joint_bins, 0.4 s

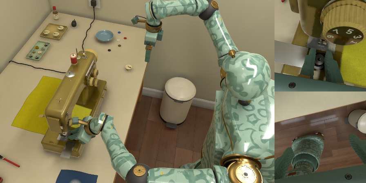R joints 148 50 -112 97 162 -124 88, 490 -283 347, 0 0 -100, 0 -100 0, 110. L joints 96 14 -98 67 61 -67 92, 748 82 90, 71 2 -70, 2 -100 -1, 19. Torso joints 218. Camera 409 609 1093, 9 -65 -76, -97 -21 7

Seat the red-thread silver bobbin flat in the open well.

128 128 128 128 128 128 128 255 127 128 129 127 128 130 127 78 128
